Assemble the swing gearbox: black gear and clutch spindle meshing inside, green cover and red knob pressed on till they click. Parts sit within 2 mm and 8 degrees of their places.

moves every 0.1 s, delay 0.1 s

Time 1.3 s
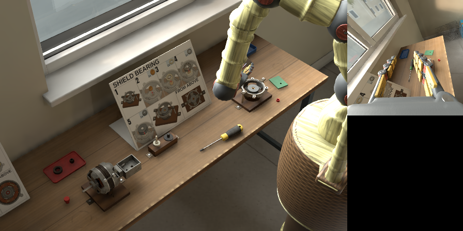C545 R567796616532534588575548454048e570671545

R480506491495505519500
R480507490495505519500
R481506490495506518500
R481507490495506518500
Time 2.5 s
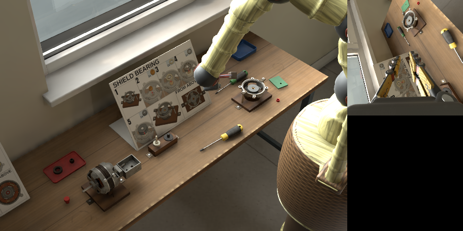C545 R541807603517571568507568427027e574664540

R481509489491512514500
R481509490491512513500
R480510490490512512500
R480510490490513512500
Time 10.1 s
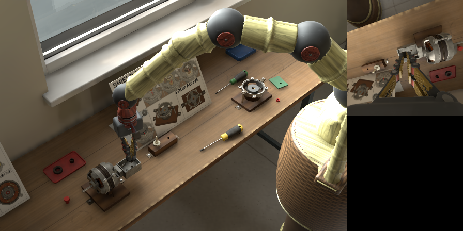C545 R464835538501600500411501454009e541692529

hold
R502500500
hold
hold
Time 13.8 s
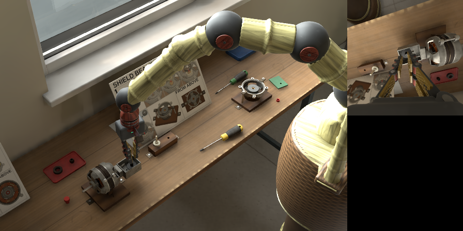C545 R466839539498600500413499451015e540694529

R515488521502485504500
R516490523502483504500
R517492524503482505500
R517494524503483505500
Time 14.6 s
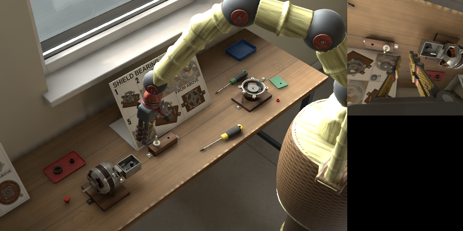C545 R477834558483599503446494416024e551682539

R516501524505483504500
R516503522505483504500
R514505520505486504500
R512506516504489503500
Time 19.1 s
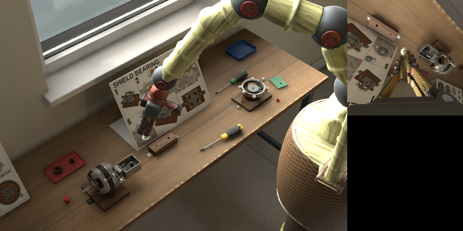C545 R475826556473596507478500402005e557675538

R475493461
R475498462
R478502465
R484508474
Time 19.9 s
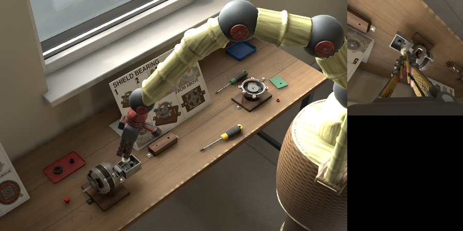C545 R459830534473596506478500402005e548683524

R501507500
R502503500
hold
hold
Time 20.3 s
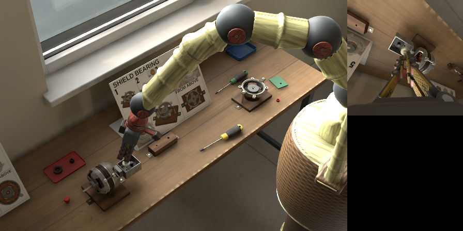C545 R459834534473596506478500402005e547686524

hold
R501499501
R501502501
R502504500
R502504500
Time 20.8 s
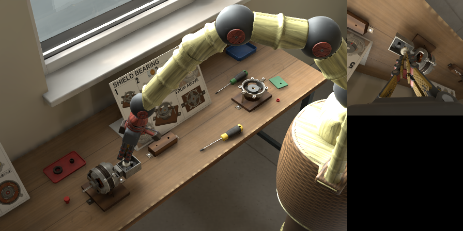C545 R459835534473596506478500402005e546686524

R501502500
R501502500
R502502500
R502502500
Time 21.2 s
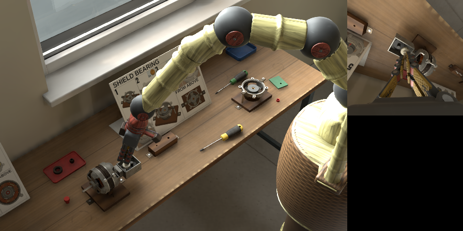C545 R459837534473596506478500402005e545688524

R501502500
R502503500
R502504500
R502504500
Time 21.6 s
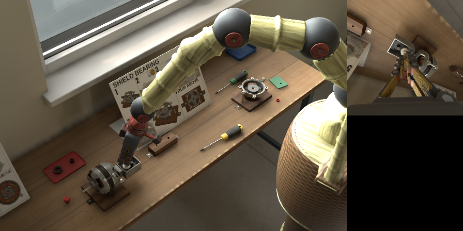C545 R459839534473596506478500402005e545689524

R502503500
hold
hold
R502498500500500500511
hold
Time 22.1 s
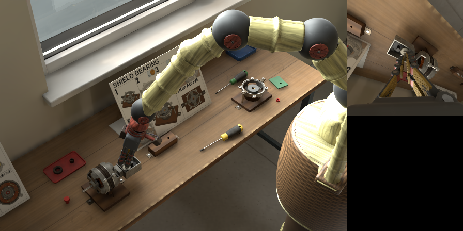C545 R459841534473596506478500402005e544690524

hold
hold
R501498500
hold
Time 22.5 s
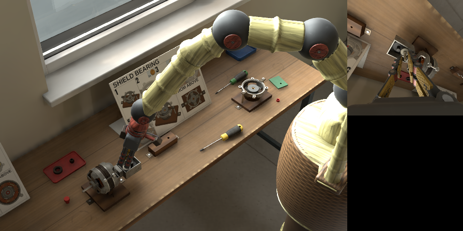C545 R460841534473596506478500402017e544691524

hold
R502489500
R502479501500500500540
R502471502500500500540
R505472503500500500540
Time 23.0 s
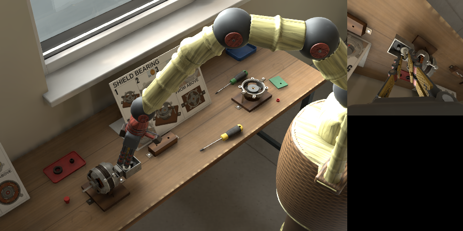C545 R459837534473596506478500402017e546688524

R512468509499501500540
R521464516499503500540
R529462524498504500540
R536467529498505500540
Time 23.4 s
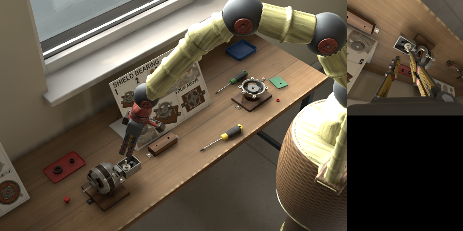C545 R464824537472596506476499403032e552677526

R540473533498506500533
R541477534499506501500
R541481535500506501500
R543484536501506501500
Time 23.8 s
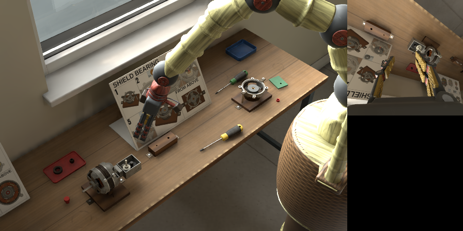C545 R479813550471596505469496405067e565664533

R543486536501507501500
R544487537501507501500
R544490537501507500500
R545491537502507499500
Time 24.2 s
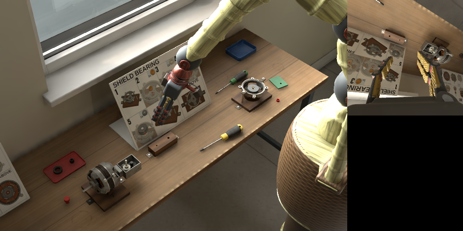C545 R496807565470595509461496408074e577656538

R545493537502507498500
R545494537501507498500
R545496538501507498500
R545497538501507498500
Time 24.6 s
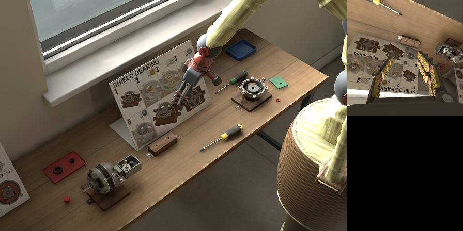C545 R514804580472595513452498412074e587652543

R545498538501507498500
R545498538502507498500
R546499538502507497500
R546501538502507497500
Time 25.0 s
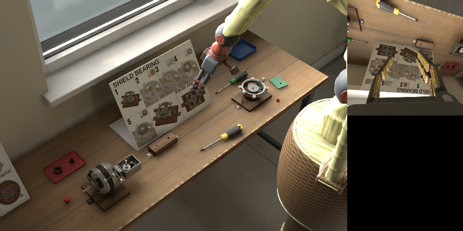C545 R531804595475595517444500417074e596650549

R546502539501507498500
R546503539501507498500
R546504538501507497500
R546505538501507497500
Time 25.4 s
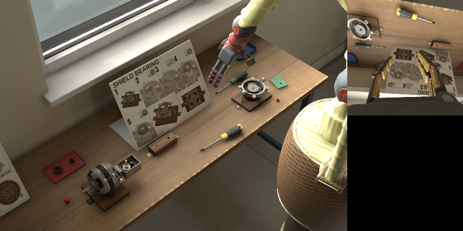C545 R550805610479596520436502423074e603649555

R545506538501508497500
R545507538501508497500
R545509537502507497500
R545510537501507498500
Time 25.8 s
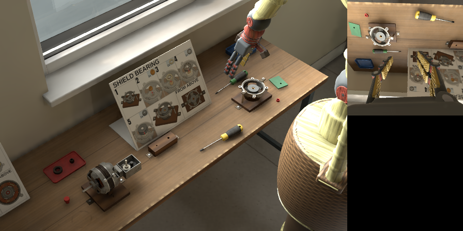C545 R567808626484596522429504430074e608651564

R545511536501507498500
R545512536500507498500
R544515535497506497500
R543516535495506497500
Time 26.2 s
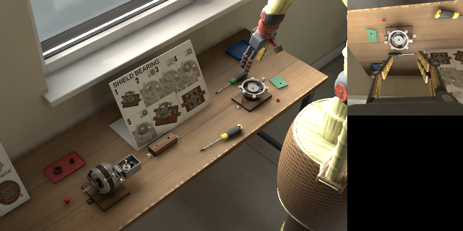C545 R585813640488597523423506437074e614656574

R543519534493506496500
R542522532492507496500
R540525531491506496500
R538527530491506497500
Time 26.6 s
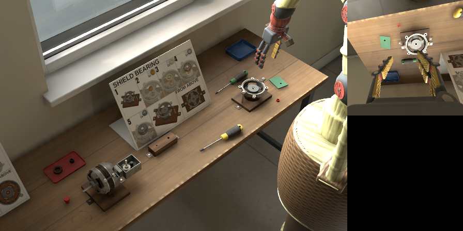C545 R602821655494599513418503443074e621665588

R536531528493505497500
R533536525495505497500
R528540521497505498500
R522542517498504498500
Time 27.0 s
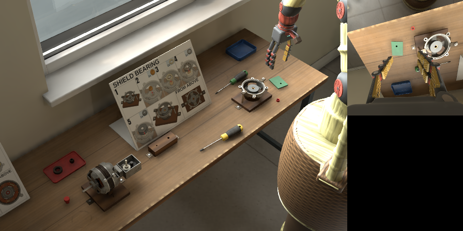C545 R617834667498600502414499449074e627680604

R514539511
R508533505501501499500
R503522501
R501512500
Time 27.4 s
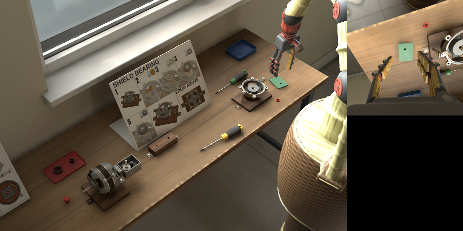C545 R624851673499600498412499453074e630695613

R500504500
hold
hold
hold
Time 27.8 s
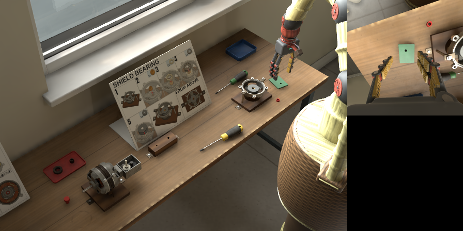C545 R624855673500600500412499453074e630698614

hold
hold
R499498497
hold
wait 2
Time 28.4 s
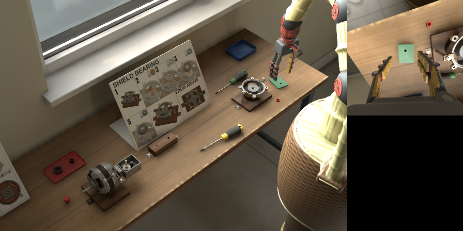C545 R624855673500600500412500453074e629698614

R498513498501501500500
R496525498
R496526497
R498514500
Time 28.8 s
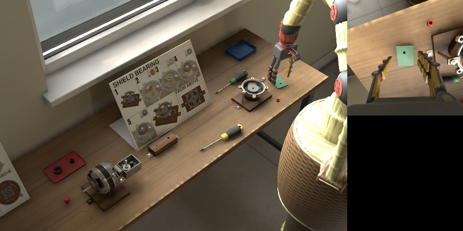C545 R623862672500600500411500454074e629702615

R500507499
R501504498
R500501498
hold
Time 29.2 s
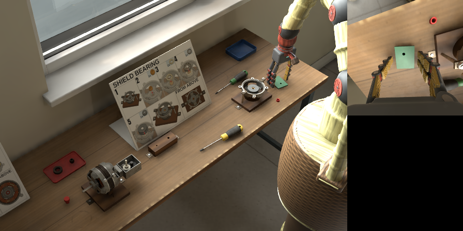C545 R622866672500600500411500454074e628706616

R500499499500500500460
R500499499500500500460
R501498498500500500460
hold
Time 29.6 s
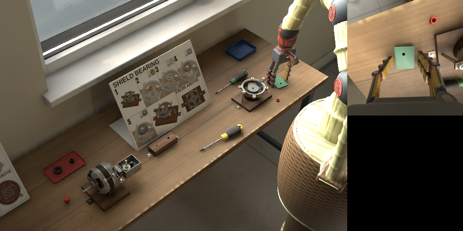C545 R622866673500600500411500454074e628707617

hold
R500498499500500500460
R500498499500500500460
R500498499500500500460
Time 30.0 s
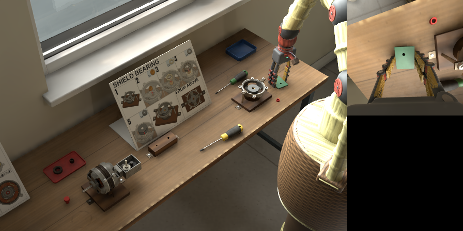C545 R622866672500600500411500454055e628707616

R500498499500500500490
R500498499500500500490
R500498499501500500490
hold
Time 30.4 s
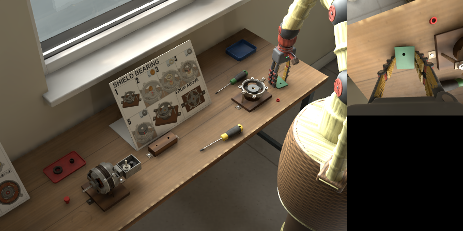C545 R622866672500600500411500454055e628707617

hold
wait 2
R500495498
R500489498
R500481498500501500500
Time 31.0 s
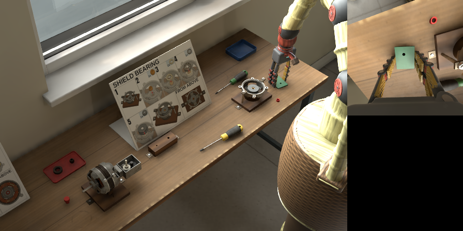C545 R622866672500600501411500454055e628706616

R500473498
R498461497
R495451494500501500500
R491445491500502500500
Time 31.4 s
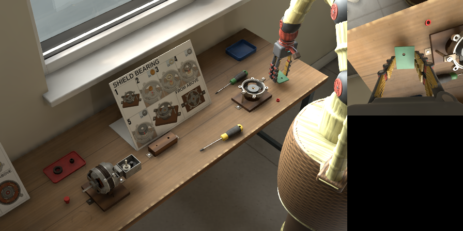C545 R622855672500600501411500454055e628698613

R488444488500503500500
R484445486501504500500
R481447483502505501500
R478449480503505501500
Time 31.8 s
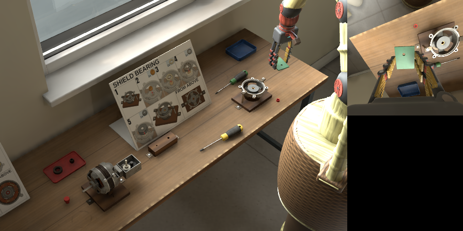C545 R617833668500600503409501458055e626679603

R475451478505506502500
R472454475507506503500
R469457473508507504500
R467460472508507505500
